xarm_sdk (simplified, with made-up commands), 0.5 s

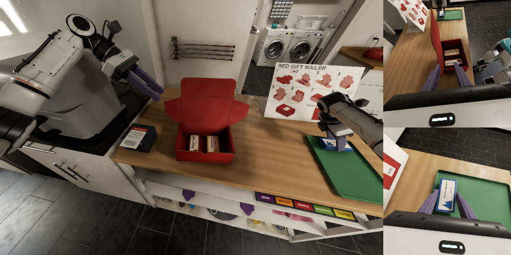R 522 -667 897, -9 -61 -79, -99 15 0, 58. L 576 122 1119, -7 -71 -70, -100 7 3, 44. Base. Head 0 45. Camera 152 0 1363, 71 0 -70, 0 -100 0
right.set_servo_cartesian([522.1, -667.3, 897.4, 179.9, -38.0, -98.4])
right.set_gripper_position(382)
left.set_servo_cartesian([576.1, 121.9, 1119.0, 177.3, -45.1, -92.0])
left.set_gripper_position(292)
base.move(0.0, 0.0, 0.0)
head.move(0.0, 44.7)

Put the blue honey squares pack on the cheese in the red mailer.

right.set_servo_cartesian([523.3, -626.6, 927.1, 180.6, -37.4, -90.6])
right.set_gripper_position(365)
left.set_servo_cartesian([575.9, 122.3, 1119.3, 177.3, -45.1, -92.0])
base.move(-0.1, 0.0, 0.0)
head.move(-0.2, 44.7)
